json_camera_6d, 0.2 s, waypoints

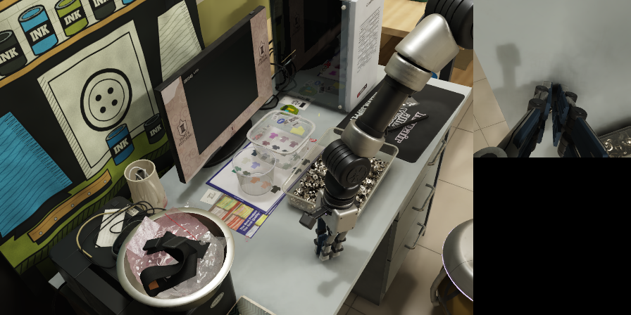R 207 207 1071, -1 77 64, -37 -60 71, 9. Camera 923, -12 -73 -67
{"arm": {"position": [0.207, 0.207, 1.071], "rotation": [-0.931, 0.224, -0.289, -0.365, -0.601, 0.711], "gripper": 0.009}}

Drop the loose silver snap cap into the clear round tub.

{"arm": {"position": [0.207, 0.208, 1.072], "rotation": [-0.931, 0.224, -0.289, -0.365, -0.601, 0.711], "gripper": 0.004}}
